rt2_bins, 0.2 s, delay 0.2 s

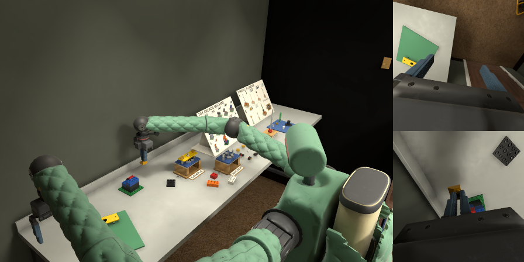R 954 16 117, 0 0 -100, -100 5 0, 9. L 563 696 318, 0 0 -100, 0 100 0, 110. Base. Camera -234 1013 1009, 57 -70 -43, -77 -64 2

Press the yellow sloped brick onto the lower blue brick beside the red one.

0 121 163 129 129 128 136 255 128 128 128 128 128 128 0 128 128 128
